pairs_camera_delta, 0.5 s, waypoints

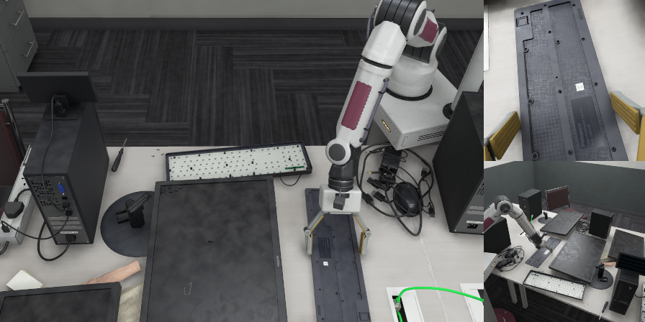R 248 239 1293, -2 97 26, -100 -2 0, 128. Camera 1119, 2 -68 -73

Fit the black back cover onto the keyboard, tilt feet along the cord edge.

position x=-11 y=-70 z=-55 rotation rx=-3.1 ry=+3.1 rz=+5.7 grip=-5
